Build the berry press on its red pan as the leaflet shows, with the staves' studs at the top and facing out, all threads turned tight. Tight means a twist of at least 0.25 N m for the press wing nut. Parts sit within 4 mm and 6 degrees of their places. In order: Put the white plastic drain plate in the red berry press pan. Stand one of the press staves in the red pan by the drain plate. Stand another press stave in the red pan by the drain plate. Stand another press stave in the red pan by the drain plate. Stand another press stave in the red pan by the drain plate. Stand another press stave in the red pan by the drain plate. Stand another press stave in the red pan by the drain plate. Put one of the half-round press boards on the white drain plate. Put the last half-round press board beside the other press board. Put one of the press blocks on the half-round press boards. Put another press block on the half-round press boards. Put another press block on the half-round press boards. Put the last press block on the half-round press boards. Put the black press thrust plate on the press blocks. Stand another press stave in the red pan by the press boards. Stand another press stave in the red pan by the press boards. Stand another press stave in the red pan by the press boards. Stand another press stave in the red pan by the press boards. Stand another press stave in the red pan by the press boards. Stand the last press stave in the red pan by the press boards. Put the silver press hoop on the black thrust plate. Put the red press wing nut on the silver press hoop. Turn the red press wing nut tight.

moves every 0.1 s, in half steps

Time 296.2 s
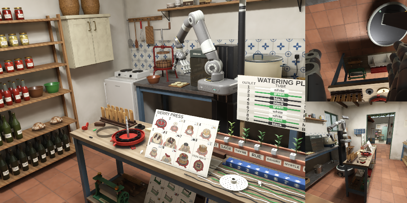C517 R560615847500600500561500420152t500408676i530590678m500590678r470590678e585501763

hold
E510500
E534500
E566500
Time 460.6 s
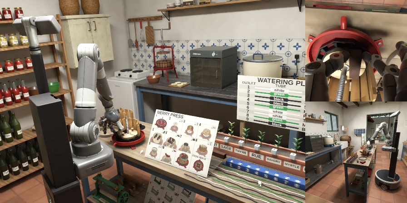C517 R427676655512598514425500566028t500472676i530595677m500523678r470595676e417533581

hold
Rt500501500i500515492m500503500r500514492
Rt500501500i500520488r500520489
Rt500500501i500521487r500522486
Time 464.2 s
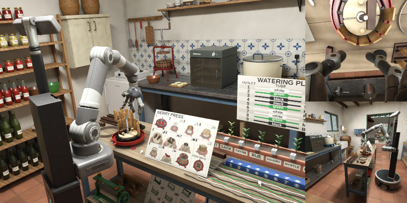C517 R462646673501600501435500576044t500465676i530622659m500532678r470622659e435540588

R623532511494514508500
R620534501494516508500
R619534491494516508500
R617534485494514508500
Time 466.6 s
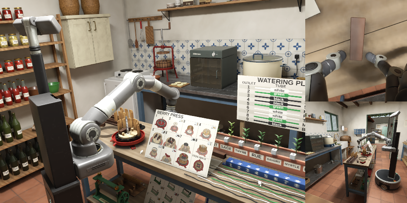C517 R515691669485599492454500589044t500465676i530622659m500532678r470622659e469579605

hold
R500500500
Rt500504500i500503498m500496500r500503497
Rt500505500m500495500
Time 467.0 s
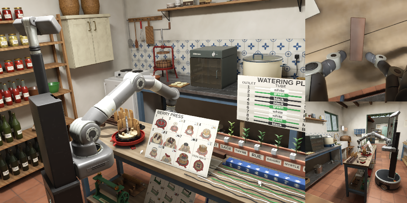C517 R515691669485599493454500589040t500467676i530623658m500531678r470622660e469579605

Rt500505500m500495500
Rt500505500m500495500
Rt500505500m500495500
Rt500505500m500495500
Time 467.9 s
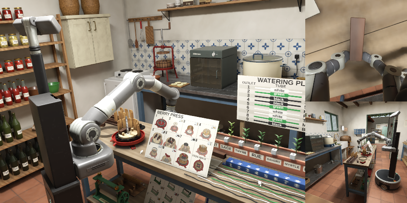C517 R515691669485599493454500589022t500476675i530621660m500521678r470618663e469579605

Rt500525489i500492506m500462481r500494505
Rt500526489i500492506m500462481r500495504
Rt500525489i500492506r500496503
R500496500i500492505
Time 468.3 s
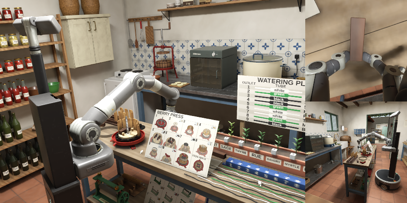C517 R515691669485599493454500589021t500477675i530613666m500521677r470612668e469579605

R500476500i500492505r500497502
R498456501500502500500i500492505
R492446501500510500500i500492505
R485450501500520500500i500492505r500499501
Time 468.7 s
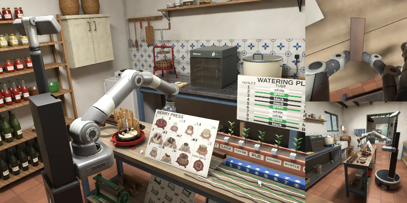C517 R514681669485599494459500591021t500477675i530602673m500521677r470608670e467575604

R477458501500534500500i500493504
R466464500500546500500
R454458500501560502500
R441450500499574503500
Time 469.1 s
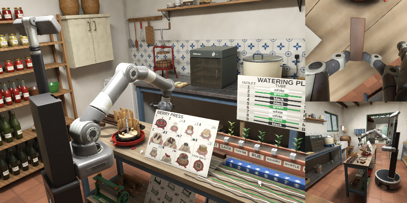C517 R507674669483599499492499600021t500477675i530597676m500521677r470606671e461564600

R436446496498580501500
R432448492500582500500
R433448488501584502500
R430446485499584503500
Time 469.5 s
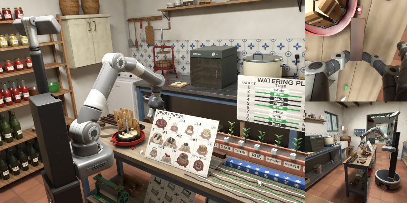C517 R490661668487599511560499580021t500477675i530597676m500521677r470606672e446549594

R427448482498580501500
R424450478500578500500
R427452475501574502500
R433456474499568503500
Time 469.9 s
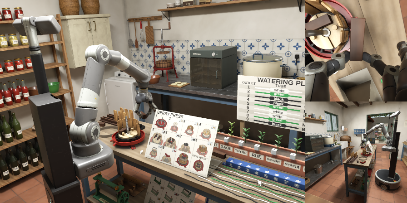C517 R476651664494598516592499539021t500477675i530597676m500521677r470606672e429536582

R433460474498564501500
R431462470498560501500
R430462466498558501500
R434468465498558501500
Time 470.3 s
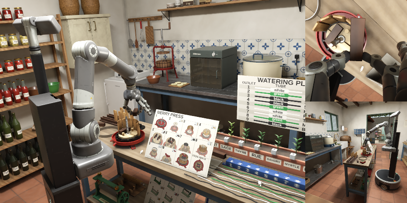C517 R459641656503598517599500486021t500477675i530597676m500521677r470606672e417529568

R434480465498556501500
R433490463498554501500
R434522465498554501500
R438560465498552501500
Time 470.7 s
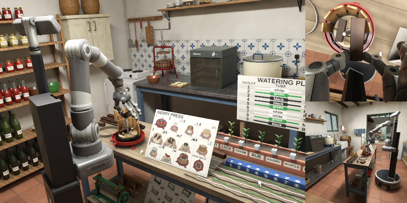C517 R444643648509599514584500446021t500477675i530597676m500521677r470606672e412526557

R455588477498538501500
R475598487500522500500
R491584492
R497562497500502500500
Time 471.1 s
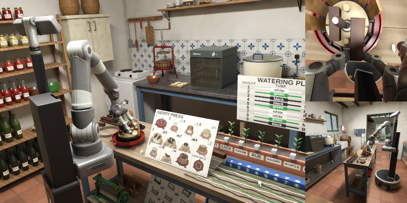C517 R439663645511599512575499434021t500477675i530597676m500521677r470606672e411528565

R500534500
hold
hold
hold
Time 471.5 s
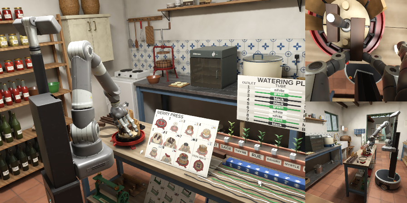C517 R439666645511599512575500434021t500477675i530597676m500521677r470606672e411528569

R502522499501500502500
R504544499499502503500
R502548499499502503500e497514543
R500538500
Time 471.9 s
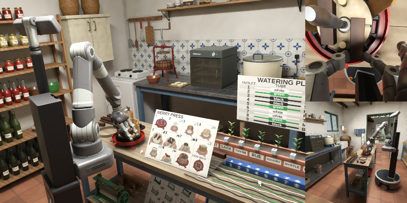C517 R440674645510599511575500433021t500477675i530597676m500521677r470606672e411531575

R499520498
hold
hold
R500500500t500519493m500470487
Rt500506498m500489497r500501500
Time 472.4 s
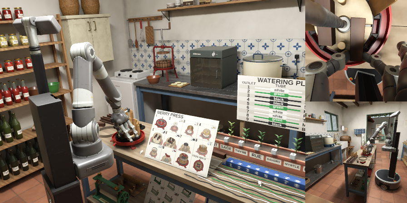C517 R440676645510599512575500433021t500477675i530597676m500521677r470606672e411531577

Rt500499500m500501500
Rt500498500m500502500
Rt500497500m500503500r500500501
Rr500498502
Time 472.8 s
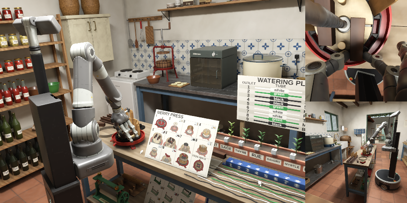C517 R440676645510599512575500433027t500474675i530597676m500524678r470607671e411531577

Rr500499501
Ri500507497m500501500r500506496
Rt500499500i500516491m500502500r500513491
Ri500515491r500509493
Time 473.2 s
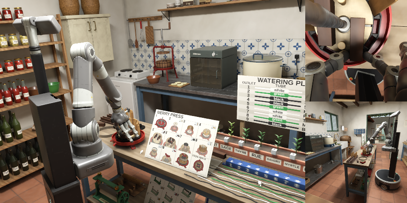C517 R440676645510599512575500433030t500472675i530604673m500526678r470609670e411531577

R497498499t500499500i500510493r500512490
R487498487i500513490r500511491
R481500473i500509493
R485502467t500499500i500509492r500505496
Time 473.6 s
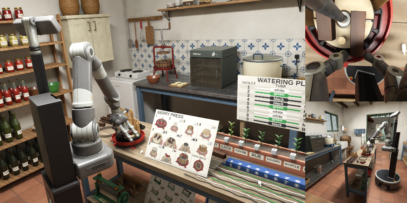C517 R437676642510599512575500434032t500472675i530620661m500527678r470623658e410530575

R498502469
R514504472498500501500i500504496
R526504477i500503497
R530502495i500503497
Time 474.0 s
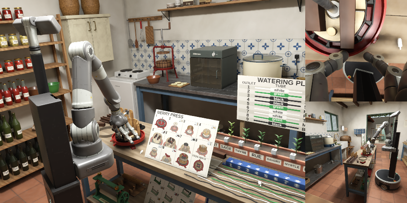C517 R440677636510599511575500434032t500471675i530620661m500527678r470624657e411529572

R525500511
R521500520498498501500i500503497
R520500523i500503497
R519500521i500503497
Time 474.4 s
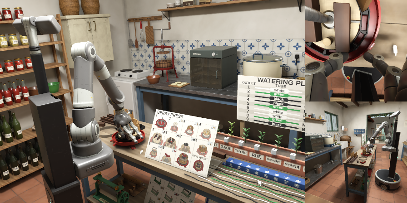C517 R444677639509599511575500434032t500471675i530618663m500527678r470624657e413531576

R517500520i500503497
R510500511
hold
hold
